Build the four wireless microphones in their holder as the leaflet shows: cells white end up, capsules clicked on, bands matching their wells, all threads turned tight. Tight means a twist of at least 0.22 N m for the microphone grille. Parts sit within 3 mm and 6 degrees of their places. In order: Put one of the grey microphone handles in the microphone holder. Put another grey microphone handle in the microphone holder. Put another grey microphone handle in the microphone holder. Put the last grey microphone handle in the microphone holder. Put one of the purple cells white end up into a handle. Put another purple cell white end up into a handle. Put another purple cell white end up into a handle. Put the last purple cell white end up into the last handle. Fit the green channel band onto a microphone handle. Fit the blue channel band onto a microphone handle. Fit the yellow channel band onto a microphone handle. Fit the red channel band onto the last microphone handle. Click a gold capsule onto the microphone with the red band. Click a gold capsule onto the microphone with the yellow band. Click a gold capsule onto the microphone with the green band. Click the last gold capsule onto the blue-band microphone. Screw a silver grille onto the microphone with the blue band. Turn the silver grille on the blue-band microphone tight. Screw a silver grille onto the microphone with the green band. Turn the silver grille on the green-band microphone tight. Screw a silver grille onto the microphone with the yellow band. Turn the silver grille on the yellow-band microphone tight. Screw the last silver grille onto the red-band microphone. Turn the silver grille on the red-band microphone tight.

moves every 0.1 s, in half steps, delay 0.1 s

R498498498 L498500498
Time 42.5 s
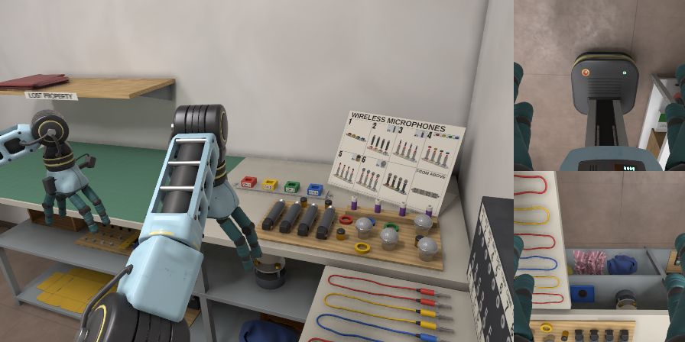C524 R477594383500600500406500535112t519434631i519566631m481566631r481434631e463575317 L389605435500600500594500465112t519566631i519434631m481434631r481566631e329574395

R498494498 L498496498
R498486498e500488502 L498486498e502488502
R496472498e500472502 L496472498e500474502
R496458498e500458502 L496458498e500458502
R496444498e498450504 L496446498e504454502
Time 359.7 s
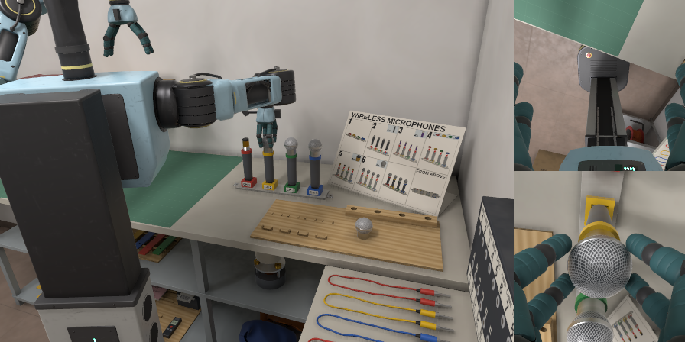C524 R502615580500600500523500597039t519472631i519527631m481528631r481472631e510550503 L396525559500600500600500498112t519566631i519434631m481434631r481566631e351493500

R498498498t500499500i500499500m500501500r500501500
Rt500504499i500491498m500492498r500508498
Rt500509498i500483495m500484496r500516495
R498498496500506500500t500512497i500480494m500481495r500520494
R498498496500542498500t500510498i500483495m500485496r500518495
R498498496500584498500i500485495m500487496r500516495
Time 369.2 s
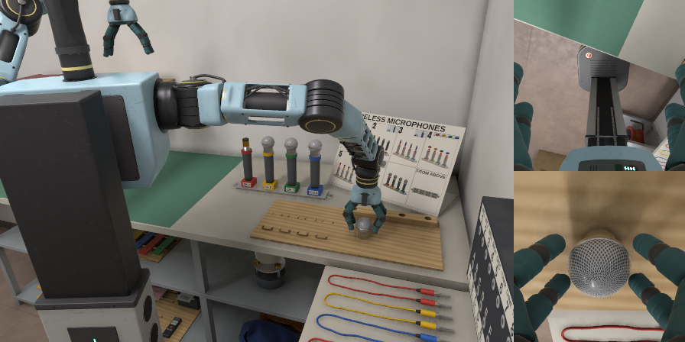C524 R570652488500600500594500465051t518467631i519533631m481533631r481467631e530549442 L396525559500600500600500498112t519566631i519434631m481434631r481566631e352494501

Rt500512500i500488500m500488500r500512500
Rt500503499i500496499m500496499r500504499
Rt500505498i500492498m500490498r500509498
Rt500510496i500485495m500483495r500515495
R498494498t500511496i500483494m500481494r500517494
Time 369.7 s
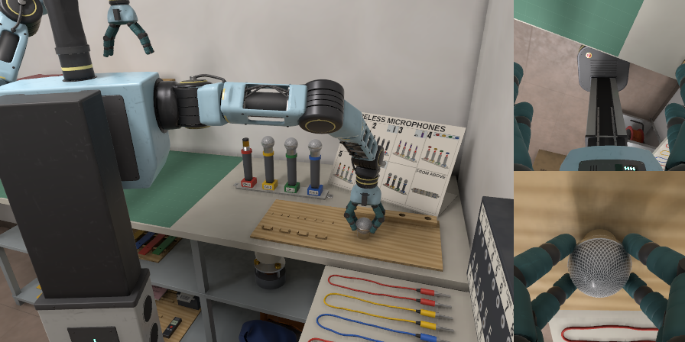C524 R570652488500600500594500465034t519475631i519525631m481526631r481475631e530549442 L396525559500600500600500498112t519566631i519434631m481434631r481566631e352494501

R496480500i500484495
R490462503500498500500t500510497r500516495
R475446516500490500500
R459438530500480500500
R440438548500472500500
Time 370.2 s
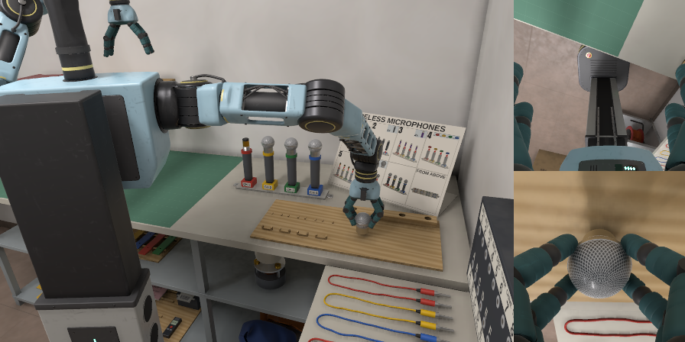C524 R568647489500600500594500467031t519476630i519524630m481525631r481476630e529548439 L396525559500600500600500498112t519566631i519434631m481434631r481566631e352494501

R427442559500464500500
R416448569500460502500
R411450573500456502500
R407452575500456502500
R405452576500454500500
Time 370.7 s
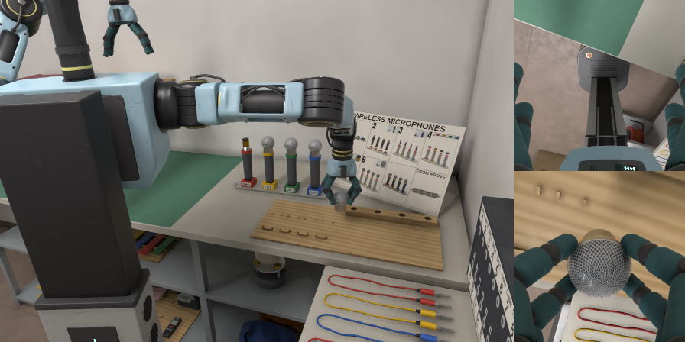C524 R552635502500600500600500493031t519476630i519524630m481525631r481476630e528546437 L396525559500600500600500498112t519566631i519434631m481434631r481566631e352494501

R405452576500454500500
R407452573500454502500
R407452575500456502500
R407452575500456502500
R409452577500456500500
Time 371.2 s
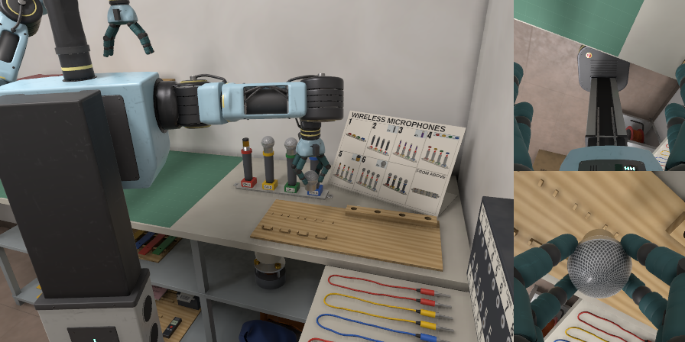C524 R532624519500600500596500528031t519476630i519524630m481525631r481476630e530546446 L396525559500600500600500498112t519566631i519434631m481434631r481566631e352494501

R411454579500454500500
R416454583500454500500
R418456586500454502500e491500597
R420458590500456502500e484494602
R425458594502456500500e476490605
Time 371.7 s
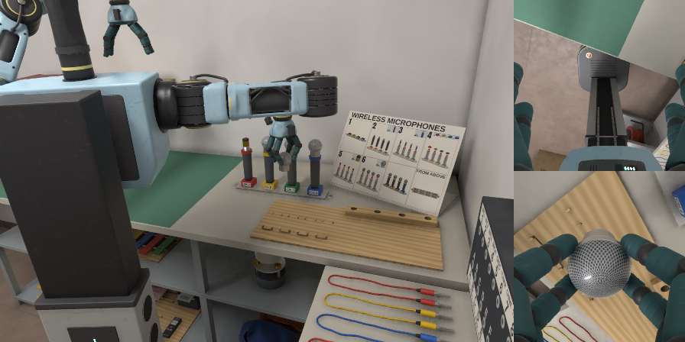C524 R513614538500600499580501560031t519476630i519524630m481525631r481476630e530548464 L396525559500600500600500498112t519566631i519434631m481434631r481566631e352493500

R427460596502456500500e468492606
R431460597502454500500e460492606
R436462601502454500500e448490606
R438462603502456500500
R440466604502456500500
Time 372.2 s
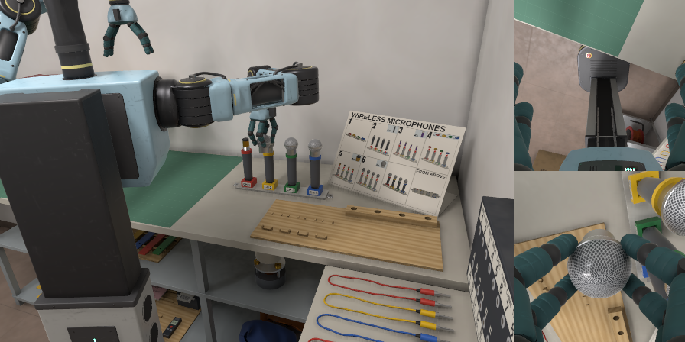C524 R497606560499600499554501584031t519476630i519524630m481525631r481476630e522546488 L396525559500600500600500498112t519566631i519434631m481434631r481566631e351493500

R442468602502458500500t499509498i501485495m501482494r501516495
R445474594502460500500
R450480585504464500500
R464494564504472500500
R476506541504482500500
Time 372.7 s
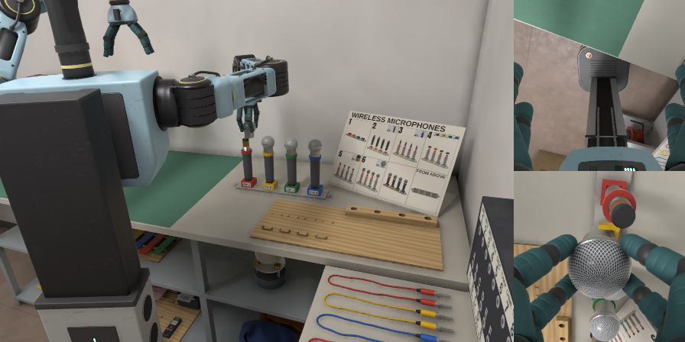C524 R484599583499600498525502597032t519476630i519524630m481525631r481476630e504544509 L396525559500600500600500498112t519566631i519434631m481434631r481566631e351492500

R488510519
R496506504502496498500
R500500498
hold
hold
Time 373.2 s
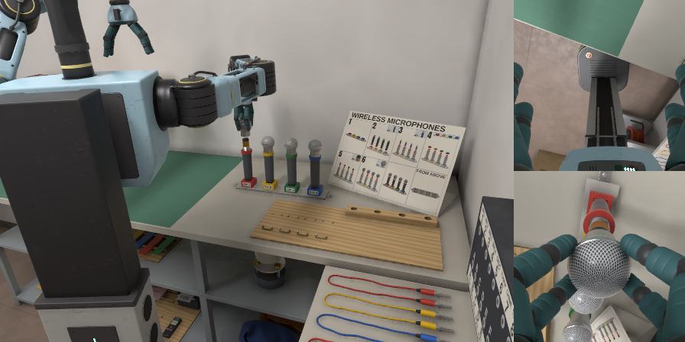C524 R481601588500600499517501599032t518476630i519524630m481525631r481476630e498544513 L396525559500600500600500498112t519566631i519434631m481434631r481566631e351492500

hold
R498502496502500500500
R498504496
R497506494
R497504494502500500500
R496506496
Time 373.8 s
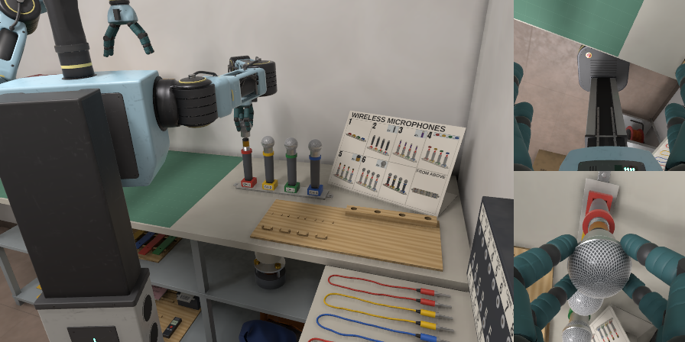C524 R481601588500600500517500599032t518476630i519524630m481525631r481476630e498545513 L396525559500600500600500498112t519566631i519434631m481434631r481566631e351492500

R498508496
R498510496
R498510496
R498510498
R498510498
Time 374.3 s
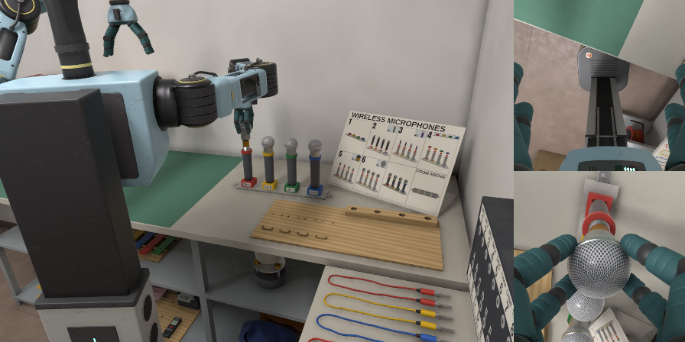C524 R481604588500600501517499599032t518476630i519524630m481525631r481476630e499546512 L396525559500600500600500498112t519566631i519434631m481434631r481566631e351492500

R498510496502500500500
R499508494504500502500
R499508492
R499506492504500502500
R499508494504500502500
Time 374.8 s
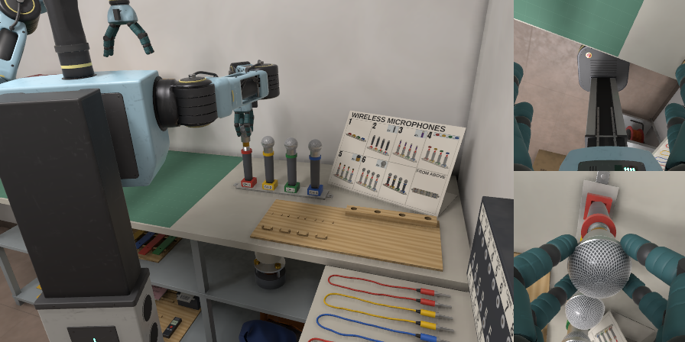C524 R481606588499600502517498599032t518476630i519524630m481525631r481476630e500547512 L396525559500600500600500498112t519566631i519434631m481434631r481566631e351492500

R499508494504500502500
R499508494504500502500
R499508492
R501508492504500502500
R499510492
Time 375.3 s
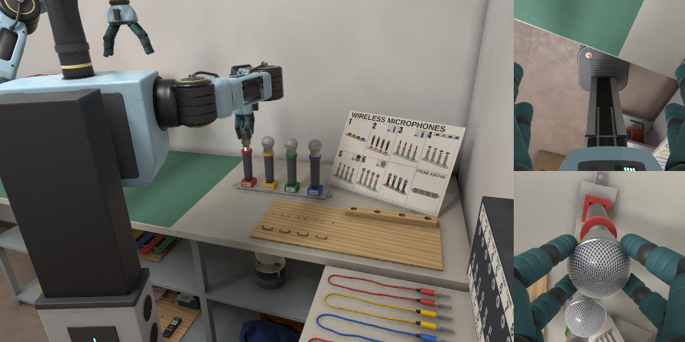C524 R482608587498600505517495598032t518476630i519524630m481525631r481476630e503548510 L396525559500600500600500498112t519566631i519434631m481434631r481566631e351492500

R499508494502500502500
R498508496
R498508498
R498508498
R498506500498500498500
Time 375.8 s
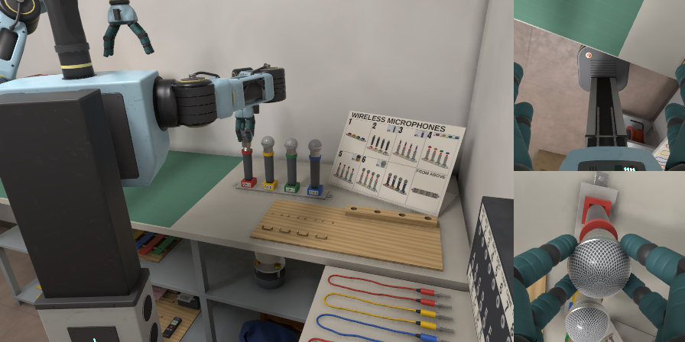C524 R482611586497600507517494598032t518476630i519524630m481525631r481476630e504549509 L396525559500600500600500498112t519566631i519434631m481434631r481566631e351492500

R496504500496500496500
R494506503494500497500t500509498m501481493r501516495
R492506505492500497500
R494506505494500497500
R496506502496500496500
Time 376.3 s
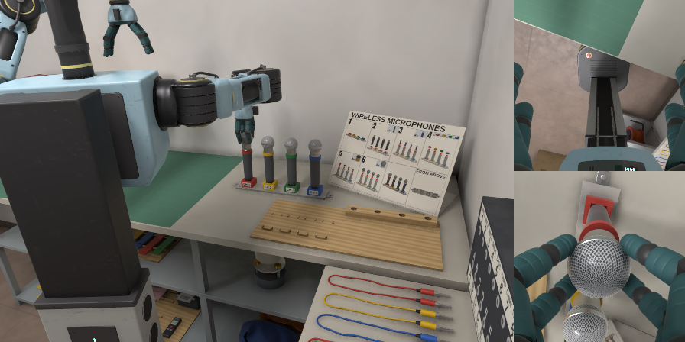C524 R481613587498600503517497599032t519476630i519523630m481524631r481476630e501550511 L396525559500600500600500498112t519566631i519434631m481434631r481566631e351492500

R496506500
R498504498
hold
hold
hold
